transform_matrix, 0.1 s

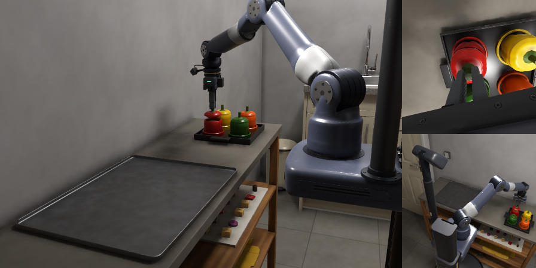R 554 -336 135, 0 1 -100, 15 -99 -1, 12. Base. Camera -5 1082 461, 38 -88 -28, -92 -39 -3
matrix: 0.989 0.148 -0.005 0.554 0.148 -0.989 0.006 -0.336 -0.004 -0.007 -1.000 0.135; gripper: 0.012
base: 0.000 0.000 0.000

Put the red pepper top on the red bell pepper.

matrix: 0.989 0.148 -0.004 0.554 0.148 -0.989 0.006 -0.337 -0.004 -0.007 -1.000 0.122; gripper: 0.009
